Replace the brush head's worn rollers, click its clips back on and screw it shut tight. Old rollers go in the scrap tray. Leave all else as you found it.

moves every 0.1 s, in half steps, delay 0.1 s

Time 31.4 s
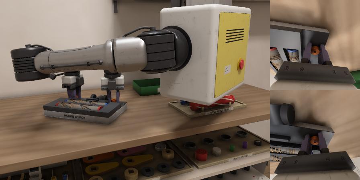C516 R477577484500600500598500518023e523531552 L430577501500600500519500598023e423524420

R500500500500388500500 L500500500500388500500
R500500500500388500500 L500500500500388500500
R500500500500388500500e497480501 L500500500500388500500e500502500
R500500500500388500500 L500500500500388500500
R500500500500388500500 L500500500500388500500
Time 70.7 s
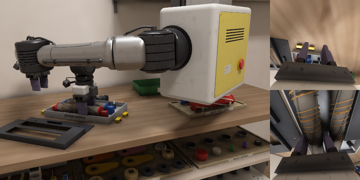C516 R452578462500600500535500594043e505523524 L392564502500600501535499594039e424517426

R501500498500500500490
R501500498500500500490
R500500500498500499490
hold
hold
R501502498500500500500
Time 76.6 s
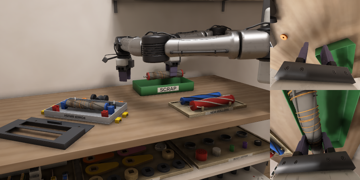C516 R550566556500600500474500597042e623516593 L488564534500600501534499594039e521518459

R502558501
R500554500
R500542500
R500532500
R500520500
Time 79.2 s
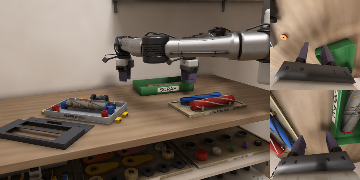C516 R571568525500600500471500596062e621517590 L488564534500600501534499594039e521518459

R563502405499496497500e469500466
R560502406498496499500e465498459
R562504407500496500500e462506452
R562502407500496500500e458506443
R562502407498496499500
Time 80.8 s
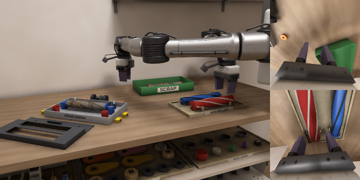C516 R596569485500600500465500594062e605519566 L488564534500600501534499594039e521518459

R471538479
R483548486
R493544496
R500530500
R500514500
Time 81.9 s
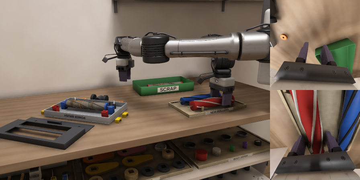C516 R592580482500600500465500594056e603525563 L488564534500600501534499594039e521518459

R500500500500500500460
R500500500500500500460
R500500500500500500490
R500500500500500500490
R500500500500500500490
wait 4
R500490500
R500476500
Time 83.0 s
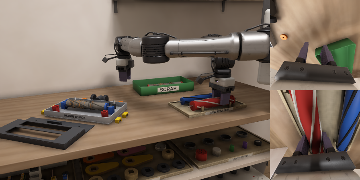C516 R592580482500600500465500594042e603525563 L488564534500600501534499594039e521518459

R500460500
R497446501500502500500
R482438505500508500500
R467438510500516500500
R447458516500526500500
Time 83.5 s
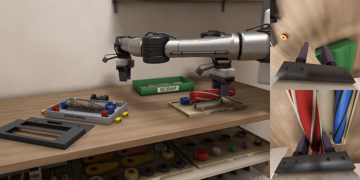C516 R590567483500600500469500595042e603517564 L488564534500600501534499594039e521518459

R435484520500534500500
R429496521500538500500
R428498520500538500500
R427498522499536502500
R427498522501536503500
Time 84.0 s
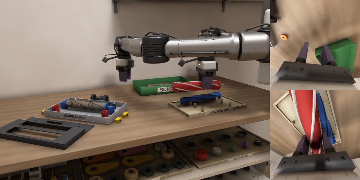C516 R574563487501600500497500600042e603516564 L488564534500600501534499594039e521518459

R429498521501538503500
R430498520500536500500
R442498517500530500500
R456498512501522503500e493492486
R477498507501512503500e497492493
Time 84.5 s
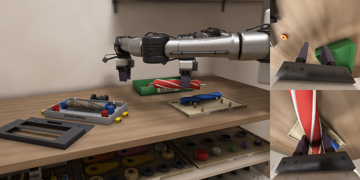C516 R554563493501600500532500595042e601516559 L488564534500600501534499594039e521518459

R492500502e498496499
hold
hold
B501501500
B503505500
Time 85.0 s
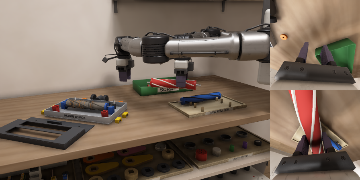C516 R552563494500600500535500594042e601516559 L488564534500600501534499594039e521518459

B506512500
B511520500
B517529500
B521537500
B525544499
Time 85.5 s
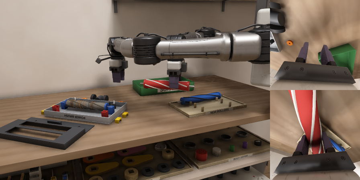C516 R540563489500600500535500594042e588516555 L475564530500600501534499594039e507518455

B528549499
B531554500
B532557500
B533559500
B534560499
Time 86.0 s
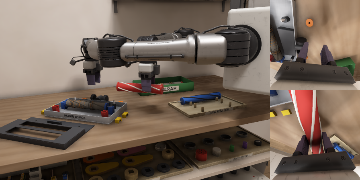C516 R508563478500600500535500594042e557516544 L443564519500600501534499594039e476518444

B535560499
B534558500
B531556500
B528552500
B527547499
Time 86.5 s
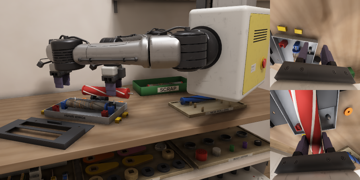C516 R477562468500600500535500594042e529516534 L412564509500600501534499594039e448518434

B523540500
B519533500
B515525500
B510518500
B504509500
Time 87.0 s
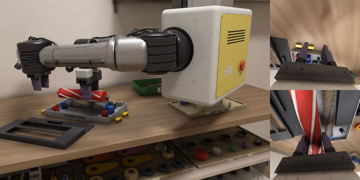C516 R455562460500600500535500594042e505516526 L391564501500600501534499594039e424518426

hold
hold
hold
hold
hold
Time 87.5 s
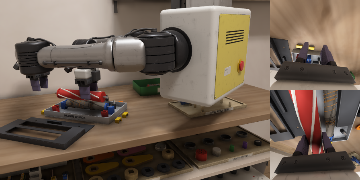C516 R456563460500600500535500594042e505516526 L391564501500600501535499594039e424518426

hold
hold
hold
hold
R497502501
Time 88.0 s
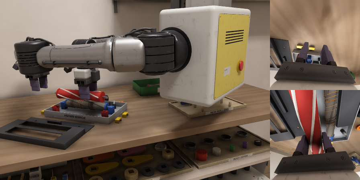C516 R456563460500600500535500594042e505516526 L391564501500600501534499594039e424518426

R493518503
R488538507
R487552506
R488554504
R493542503
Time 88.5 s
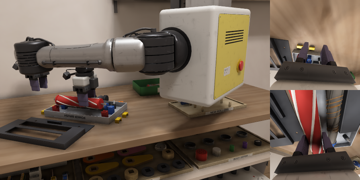C516 R453573461500600500535500594042e505522525 L391564501500600501534499594039e424518426

R499526502
R500518500
R500516500
R500510500
hold
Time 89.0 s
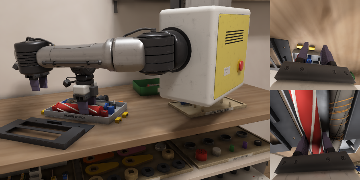C516 R453578462500600500535500594042e505525524 L391564501500600501535499594039e424518426

hold
R498502499500500500510
R498502499500500500509
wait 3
R500500500
R500490500
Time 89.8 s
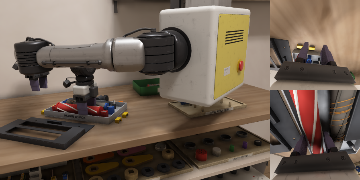C516 R453578462500600500535500594051e505525524 L391564501500600501534499594039e424518426

R500476500
R504458505500500500492
R509444513e504462517
R518450531
R530476550
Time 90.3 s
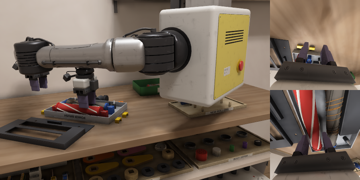C516 R454569463500600500535500594043e506518528 L391564501500600501534499594039e424518426

R534496555
R528502542
R517500522
R505500508
hold
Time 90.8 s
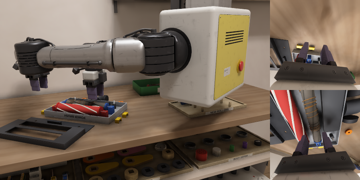C516 R460567474500600500535500594043e511518538 L391564501500600501535499594039e424518426

hold
hold
R490514505
R481528507
R485540505
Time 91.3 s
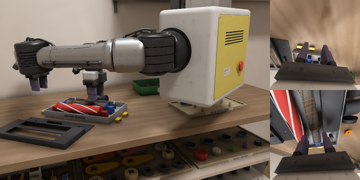C516 R459569474500600500535500594043e510520537 L391564501500600501534499594039e424518426

R494544501
R499538502
R500526500
R500512500
hold
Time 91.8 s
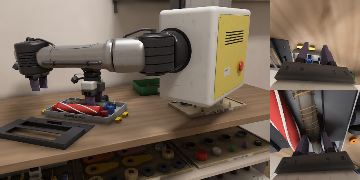C516 R457578475500600500535500594043e510525537 L391564501500600501534499594039e424518426

hold
R500500500500502500460
R500500500500502500460
R500500500500500500460
hold
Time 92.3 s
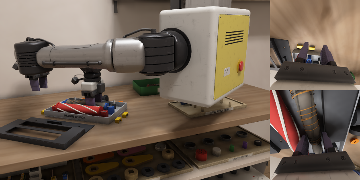C516 R457578475500600500536500593043e510525537 L391564501500600501534499594039e424518426

hold
R500500500500500500463
hold
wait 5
R500490500
R500476500
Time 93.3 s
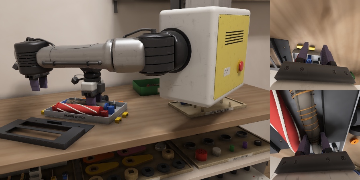C516 R458578475500600500535500594034e510525537 L391564501500600501534499594039e424518426

R500458500e499472502
R500446504500498500500e501466506
R495442526500492500500e508462517
R494448551500486500500
R491466577500480500500
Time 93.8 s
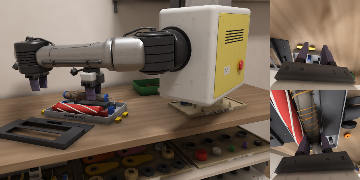C516 R457567477500600500533500594034e511518539 L391564501500600501534499594039e424518426

R487486594500476500500
R488498601500474500500
R489500600500472500500
R489500600500472500500
R489498600502472501500
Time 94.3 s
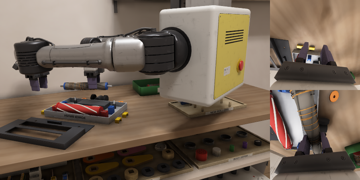C516 R454563503500600499508501600034e521516553 L391564501500600501534499594039e424518426

R488498601502472501500
R488498601502474501500e525494528
R487500598500474500500e521494523
R488498592500474500500e517494518
R492500571500480500500
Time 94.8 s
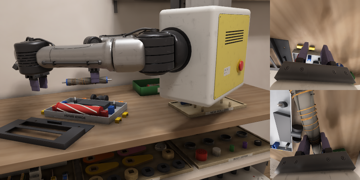C516 R451563530501600499483501599034e527516559 L391564501500600501534499594039e424518426

R495500549502486501500
R497500524
hold
hold
hold
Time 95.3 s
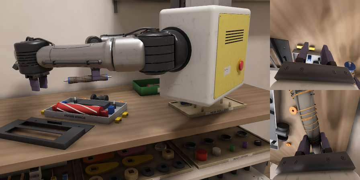C516 R450563539500600500475500597034e528516560 L391564501500600501534499594039e424518426

hold
B498495500
R500500500 B493488500
B488479500
B484470500
B479463501
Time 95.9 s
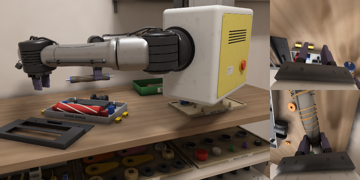C516 R454562541500600500475500597034e533516562 L395564503500600501534500594039e429518428

B475457501
B472451501
B469446500
B467442500
B467440501
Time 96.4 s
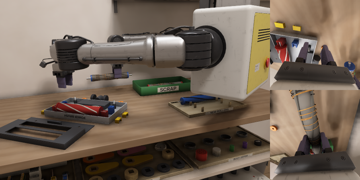C516 R484563551500600500475500597034e566516573 L425564513500600501534499594039e462518439

B466440501
B466441501
B467442501
B469445501
B471449500
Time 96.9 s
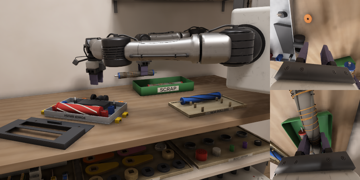C516 R518563563500600500474500597034e600516585 L460564524500600501534499594039e496518450

B474455500
B477461500
B482468501
B486476501
B491485500
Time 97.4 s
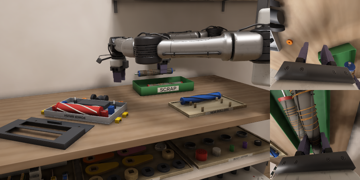C516 R541563570500600500474500597034e619516592 L483564532500600501534499594039e515518457

B496493500
hold
hold
hold
hold
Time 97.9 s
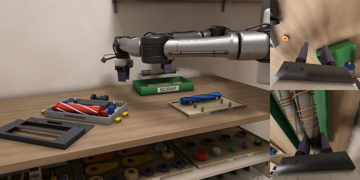C516 R544563571500600500474500597034e623516593 L486564533500600501534499594039e519518458

hold
hold
hold
R505518503
R510538506500502500500
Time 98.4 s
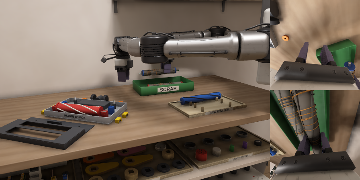C516 R544563572500600500474500597034e623516593 L486564533500600501534499594039e519518458

R508556505
R503562502
R502558501
R500548500
R500534500
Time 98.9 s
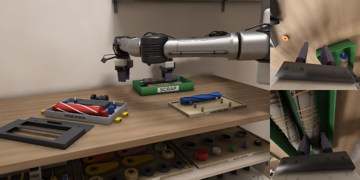C516 R546578572500600500475500597034e624525594 L486564533500600501534499594039e520518458

R500524500
hold
R500502500
hold
R500500500
R500500500500500500510
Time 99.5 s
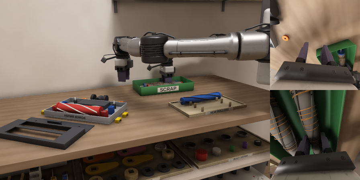C516 R546582573500600500475500597034e624527594 L486564533500600501534499594039e520518458

hold
hold
hold
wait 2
R500496500
R500476500
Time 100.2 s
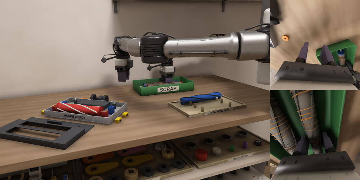C516 R546582572500600500475500597044e624527594 L486564533500600501534499594039e520518458

R501452498500500500511e500470504
R510434485e502458508
R522432466e511462512
R542458439500498500500e513476513
R554486416500496500500
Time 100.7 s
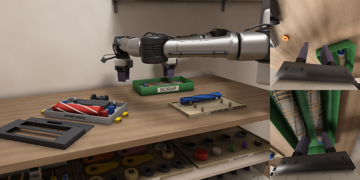C516 R551567565500600500474499597051e626518596 L486564533500600501534499594039e520518458

R562506407498494499500
R562504407
R560504406498496499500
R559502405500496500500e488498490
R559504405500496500500e480500483
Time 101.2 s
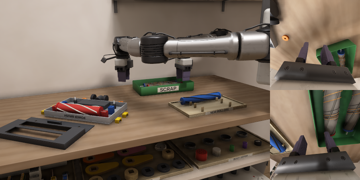C516 R566568543500600500471500596055e627519597 L486564533500600501534499594039e520518458

R560504406498496499500e479500482
R561504404499496497500e473508476
R560502406501496498500e467506470
R560502406500496500500e463506462
R557504411498496499500e462508459
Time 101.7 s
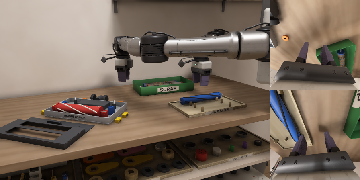C516 R584569515500600501467499594055e619520589 L486564533500600501534499594039e520518458

R546502428498496499500e467506462
R532502449
R516502475
hold
hold
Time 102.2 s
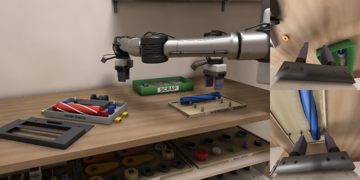C516 R591569504500600500466500594055e613521582 L486564533500600501534499594039e520518458

hold
hold
R479508492500498500500
R463520484500496500500
R466538483
R480550490
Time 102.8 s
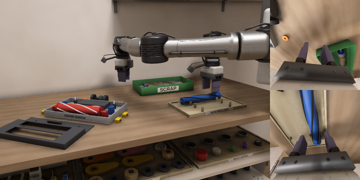C516 R586574501501600500464500593055e611524579 L486564533500600501534499594039e520518458

R492544497
R500530500
R500514500
R500506500
hold
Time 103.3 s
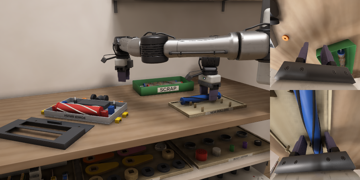C516 R585581501500600500464500593055e611528578 L486564533500600501534499594039e520518458

R502500501500500500460
R500500500500500500460
R500500500500500500460
hold
hold
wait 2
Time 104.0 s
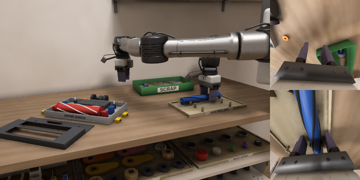C516 R585581501500600500464500593055e611528578 L486564533500600501534499594039e520518458

hold
R500498500500500500460
R500498500500500500463
hold
hold
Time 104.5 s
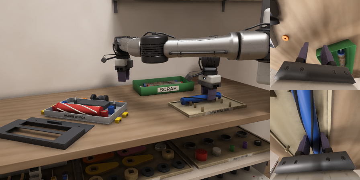C516 R585581501500600500464500593034e611528578 L486564533500600501534499594039e520518458

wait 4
R500490500
R500476500
R500460500
R497446501
R489434502500506500500
